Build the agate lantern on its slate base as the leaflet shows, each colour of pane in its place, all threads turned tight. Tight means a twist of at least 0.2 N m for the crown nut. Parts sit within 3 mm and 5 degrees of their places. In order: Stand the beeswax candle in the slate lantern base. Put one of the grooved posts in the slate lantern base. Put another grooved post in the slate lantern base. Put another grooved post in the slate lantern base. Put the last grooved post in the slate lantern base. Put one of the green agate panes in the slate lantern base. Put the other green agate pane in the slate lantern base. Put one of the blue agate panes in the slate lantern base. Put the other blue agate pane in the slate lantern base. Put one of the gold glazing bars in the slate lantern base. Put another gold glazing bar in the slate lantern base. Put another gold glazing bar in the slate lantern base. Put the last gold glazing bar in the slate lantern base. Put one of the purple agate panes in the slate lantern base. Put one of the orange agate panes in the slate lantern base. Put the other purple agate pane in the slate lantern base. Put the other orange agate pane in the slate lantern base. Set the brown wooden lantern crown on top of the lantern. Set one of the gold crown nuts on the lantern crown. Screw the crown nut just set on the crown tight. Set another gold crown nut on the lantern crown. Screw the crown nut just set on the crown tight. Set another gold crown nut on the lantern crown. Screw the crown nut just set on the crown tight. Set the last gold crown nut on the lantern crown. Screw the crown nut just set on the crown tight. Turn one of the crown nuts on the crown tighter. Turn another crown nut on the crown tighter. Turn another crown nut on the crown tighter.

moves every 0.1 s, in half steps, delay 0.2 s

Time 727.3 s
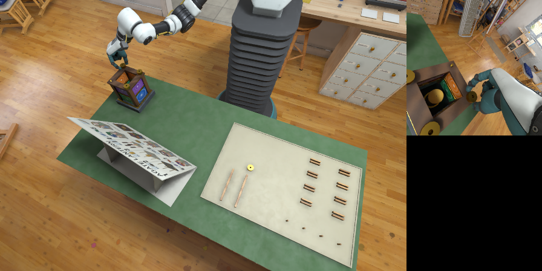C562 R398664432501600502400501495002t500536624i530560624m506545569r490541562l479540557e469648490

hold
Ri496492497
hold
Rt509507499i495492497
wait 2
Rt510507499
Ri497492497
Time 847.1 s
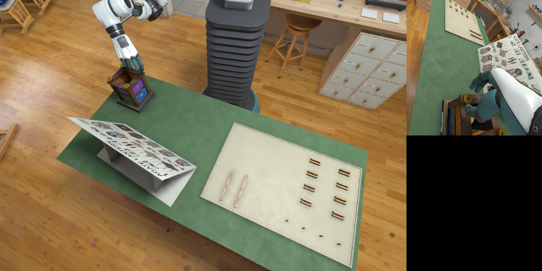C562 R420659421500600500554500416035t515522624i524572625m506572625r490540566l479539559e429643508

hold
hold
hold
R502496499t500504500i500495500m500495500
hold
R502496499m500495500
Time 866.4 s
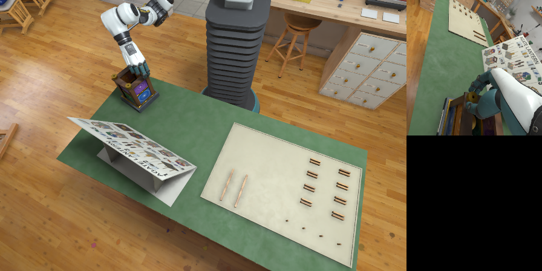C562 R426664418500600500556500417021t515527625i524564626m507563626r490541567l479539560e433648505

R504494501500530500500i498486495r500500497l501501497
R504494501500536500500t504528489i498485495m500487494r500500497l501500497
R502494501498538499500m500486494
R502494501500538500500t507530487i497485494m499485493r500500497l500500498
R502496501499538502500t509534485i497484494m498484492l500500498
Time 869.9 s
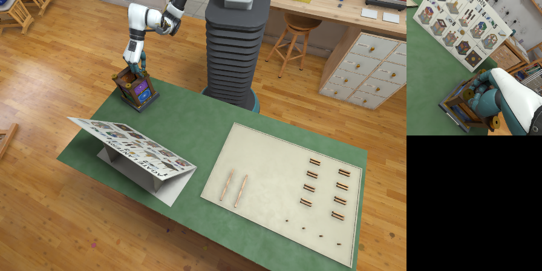C562 R423664420499600499460499408004t514537622i524565625m505548619r490543556l478541551e449662505

Rt502496500i501505500m500506501
Rt504487501i500511500m500518504r500499502l500500503
Rt504485501i500508500m501523505r500498506l500499503
Rt503486501i499502500m501524505r500499504l501498506
R502498501t500496501m501509502l500499504
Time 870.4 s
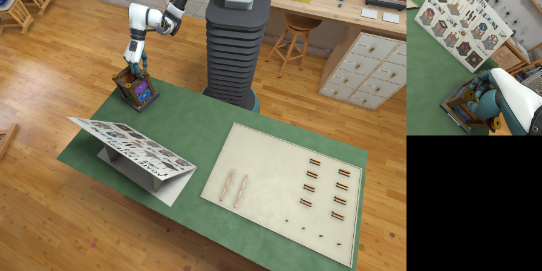C562 R424664419500600499460499408025t514527623i525573626m505561622r490542557l478541552e450662505

Rm500500501r500500502l500500503
Rt499503500m500496500l500500502
Rm500497500r500500502
Rt500501500r500500502
Rr500500502l501500501
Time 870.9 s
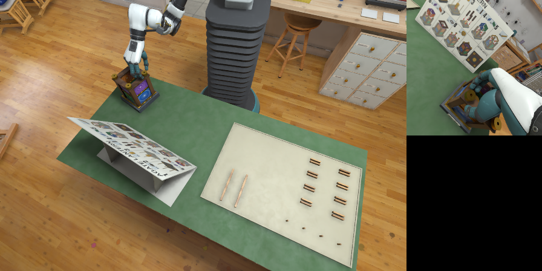C562 R424664419500600499461499408038t515521624i524573626m506573625r490541563l478540558e449662505

Rr500500502
R504496499
R514496496500494500500r500499501l500499501
R521494494502486499500r500499501
R516494495502474499500
R507496498500462500500
R501496502500456500500
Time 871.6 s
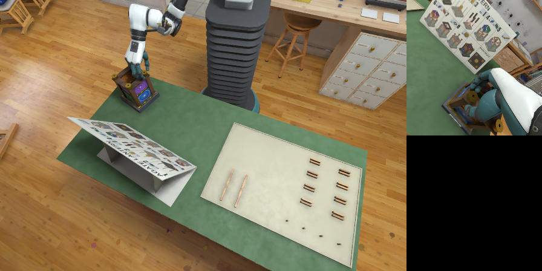C562 R426664419500600500465500406037t515521624i524573626m506573625r490540565l478539560e450662504

R501496502500454500500
R502496501498454499500
R502496499498454499500
R502496501500456500500
R502496501501456498500
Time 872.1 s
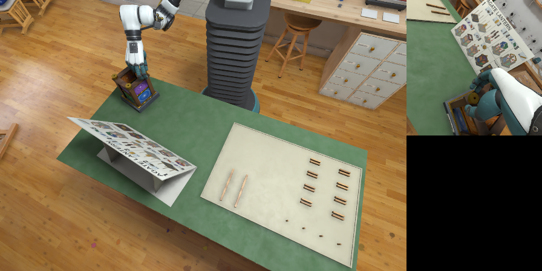C562 R427664418500600501503501400037t515521624i524573626m506573625r490540566l478539560e440656509

R502496501501456498500
R502496501498456499500
R502496501498462499500
R501496502500468500500
R504496501500482500500
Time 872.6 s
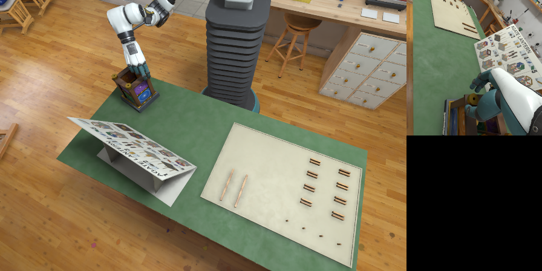C562 R427664418500600500543500410037t515521624i524573626m506573625r490540566l478539560e435650507

hold
hold
hold
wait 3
R498498501t500505500i500494500m500495500
R494498505
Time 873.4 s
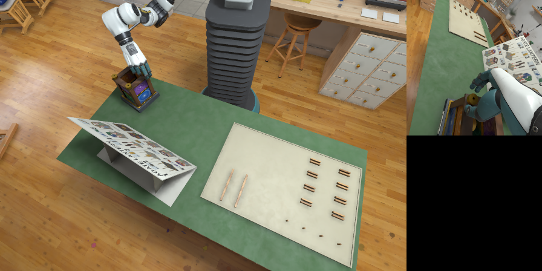C562 R427664418500600500556500417037t515521624i524573626m506573625r490540566l478539560e434649505

Rt500505500i500494500m500495500
Rt500504500i500494500m500495500
R502496501t500504500i500494500m500495500
Rt500504500i500494500m500495500
Rt500504500i500499500m500499500
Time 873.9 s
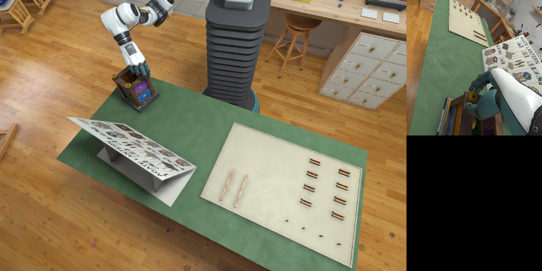C562 R426664419500600500556500417023t515527624i524565626m506566625r490540566l478539560e434648505

Rt500505499i499496499m500497499
Rt501519494i498489496m500491496r500500498l501501498
Rt503531487i497482493m499484492r500500497
R502496501500502500500t504534484i497481492m499482491l501501497
R504496501500514500500i497480493m499482492r500500497l501500497
R504494501499530502500r500500497
R504494501499536502500l500500498
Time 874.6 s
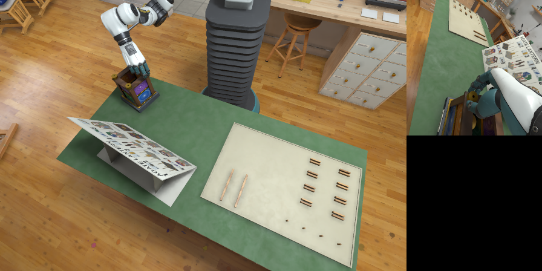C562 R426664419501600501556500417016t516531624i524562625m506563625r490540563l479540558e434648505

R504496501500538500500t504530487i496483493m500485493r500500497l500500498
R502496501500538500500t504523491i496487495m500488495l500500498
R502496501500538500500t506523491r500501497l500501498
R502496501500538500500t509527489i496486494m499486494l500501498
R500496500500538500500t511531487i496485494m499484493r500501498
